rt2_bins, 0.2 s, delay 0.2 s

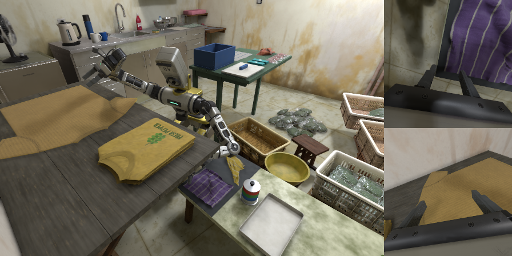R 515 -226 640, 81 -35 -46, -39 -92 1, 110. L 361 262 55, 0 0 -100, 19 98 0, 55. Base. Camera 1018 773 1003, -68 -47 -56, -56 83 -2

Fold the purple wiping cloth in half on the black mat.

0 128 128 128 128 128 128 0 128 128 128 128 128 127 128 128 128 128
